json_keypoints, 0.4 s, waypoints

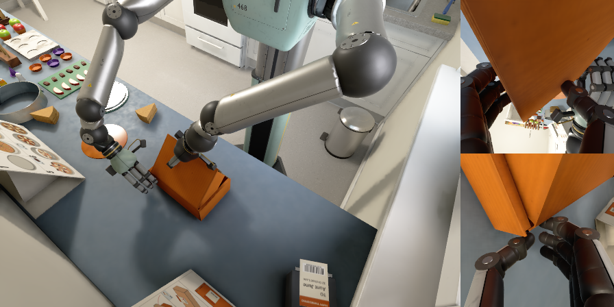R 641 -66 913, -7 70 -71, 28 70 66, 4, tips 0 -12 145, 23 10 147, 0 10 146, -23 10 146. L 523 -5 1014, -10 -52 -85, 100 -4 -9, 62, tips 0 41 145, 23 -43 147, 0 -39 147, -23 -37 147. Base. Camera 818 382 1672, -48 -32 -81, -59 81 3
{"right": {"points": [649.4, -150.3, 998.5, 637.5, -75.0, 905.1, 644.1, -58.0, 921.0], "thumb": [0.0, -12.2, 144.9], "index": [23.0, 9.9, 146.5], "middle": [0.0, 9.7, 146.3], "ring": [-23.0, 9.7, 146.4]}, "left": {"points": [534.6, 57.2, 1115.7, 563.7, -6.3, 1010.0, 482.4, -2.9, 1017.1], "thumb": [0.0, 40.5, 144.7], "index": [23.0, -42.8, 147.0], "middle": [0.0, -38.8, 146.5], "ring": [-23.0, -37.5, 146.5]}, "base": [0.0, 0.0, 0.000]}

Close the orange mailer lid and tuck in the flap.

{"right": {"points": [646.8, -149.3, 998.4, 635.7, -74.3, 904.6, 641.8, -57.6, 920.2], "thumb": [0.0, -12.1, 145.0], "index": [23.0, 10.8, 146.7], "middle": [0.0, 10.5, 146.2], "ring": [-23.0, 10.2, 146.7]}, "left": {"points": [509.4, 49.5, 1103.8, 560.8, -5.6, 1002.7, 483.6, -2.5, 991.8], "thumb": [0.0, 39.5, 145.4], "index": [23.0, -33.0, 146.1], "middle": [0.0, -37.7, 146.5], "ring": [-23.0, -37.8, 146.6]}, "base": [-0.1, -0.1, 0.000]}
